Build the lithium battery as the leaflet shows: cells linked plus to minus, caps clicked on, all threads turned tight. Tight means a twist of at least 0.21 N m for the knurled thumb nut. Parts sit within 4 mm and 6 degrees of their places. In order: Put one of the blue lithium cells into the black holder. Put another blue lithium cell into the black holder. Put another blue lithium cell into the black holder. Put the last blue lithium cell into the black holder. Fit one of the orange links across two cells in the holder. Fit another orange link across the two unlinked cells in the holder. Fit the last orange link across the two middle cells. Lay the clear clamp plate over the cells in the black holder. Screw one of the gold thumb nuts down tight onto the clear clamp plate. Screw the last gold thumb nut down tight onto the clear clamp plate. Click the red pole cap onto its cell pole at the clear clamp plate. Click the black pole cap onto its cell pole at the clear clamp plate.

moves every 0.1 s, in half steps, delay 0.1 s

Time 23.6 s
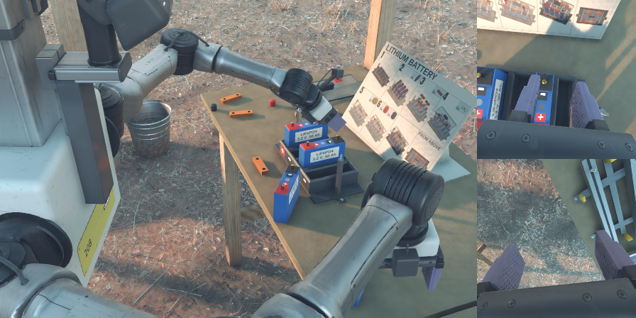C536 R545659387506600505600495495094e479631333 L561703571567573516524500403043e455651586

B478547435
B473551428
B469553424
B465552422
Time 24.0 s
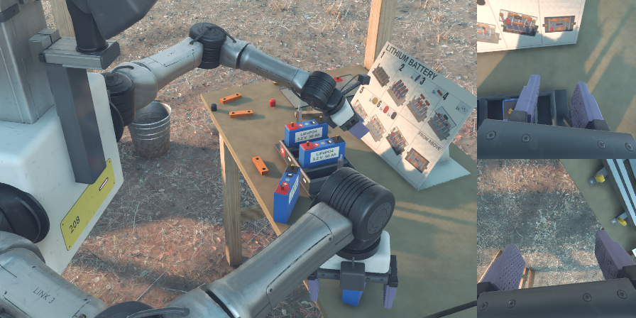C536 R528659382506600504598495478094e456631338 L575703560569573505507500400043e471651592

B462550422
B460546424
B460541427
B461536433
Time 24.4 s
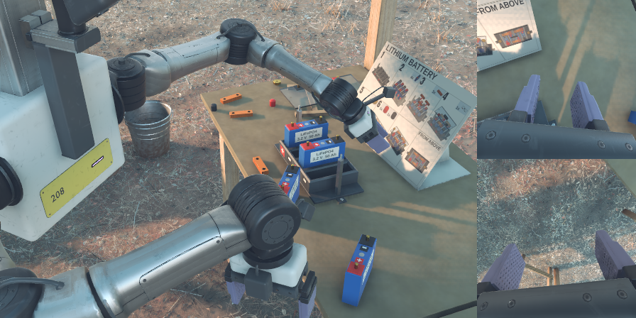C536 R498660379507600503590495457094e419631353 L585703542568573489484500401043e491651596

B465529441
B470523451
B476517462
B482511473
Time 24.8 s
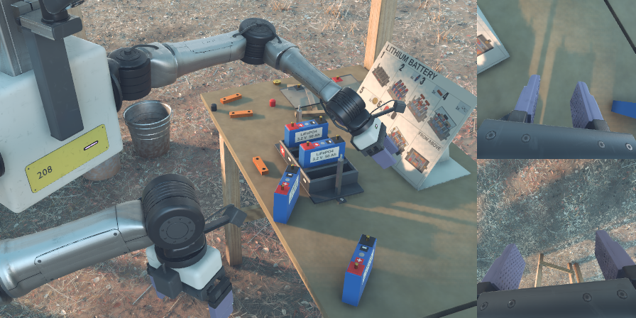C536 R471660380508600501581495441094e388631368 L585703525565573477466500406043e503651595

B491505485
hold
hold
hold
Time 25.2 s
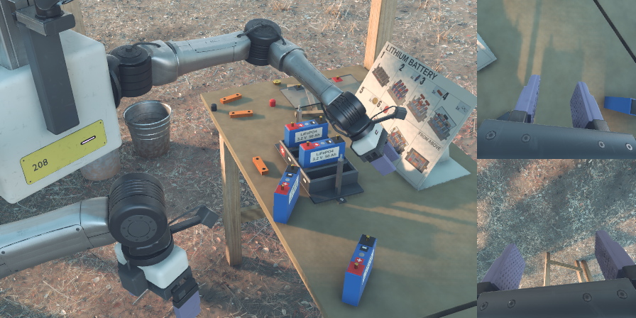C536 R462660381508600501578495437094e379631373 L584703519563573474461500408043e506651594

hold
hold
hold
hold
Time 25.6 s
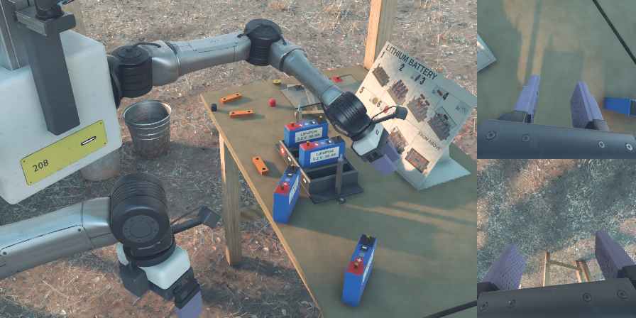C536 R462660380507600501578495437094e379631373 L584703519564573474462500408043e506651594

L492502483500514500513
L484506464501532501500
L475508442503552503500
L469510426503566503500
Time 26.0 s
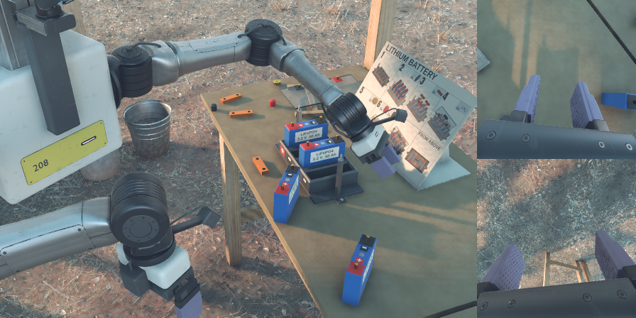C536 R462660380507600501578495437094e379631373 L582704514558573465448500415044e506651593

L465512419503572503500
L463514417503574503500
L461512417504578502500
L458512417504580502500
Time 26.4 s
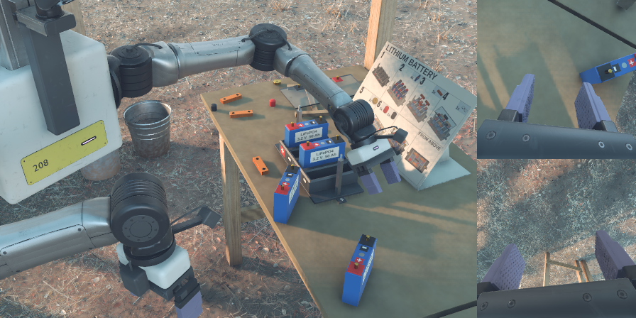C536 R462660380507600501578495437094e379631373 L575706499535575444415500447056e509653587

L458512417504580502500
L458514420506580500500
L459512424504576499500
L461510430503570497500
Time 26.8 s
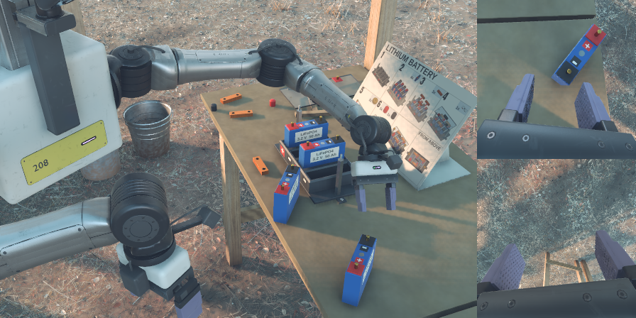C536 R462660380507600501578495437094e379631373 L565709480494578438400500509056e516659567

L470510446501556499500e513506421
L481506464503538500500e507502440
L492502483501520499500
hold
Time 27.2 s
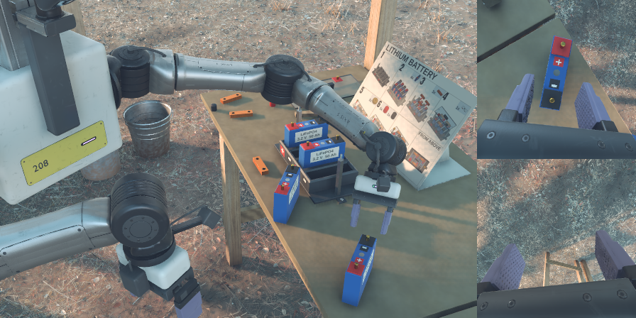C536 R462660380507600501578495437094e379631373 L560711470474579444409500542056e517660555

hold
hold
L497514494
L492530488500498500500
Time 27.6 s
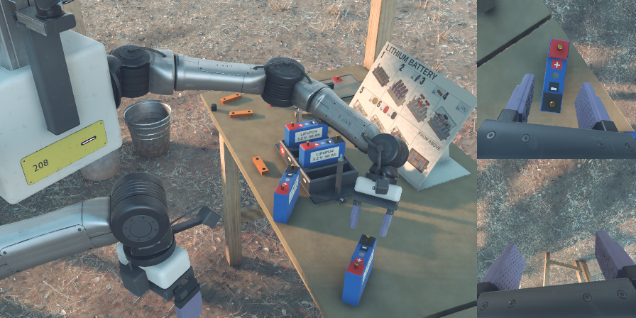C536 R462660381508600501578495437094e379631373 L559711469473579445411500545056e517661554

L487540482
L487542479
L488542478
L490540480
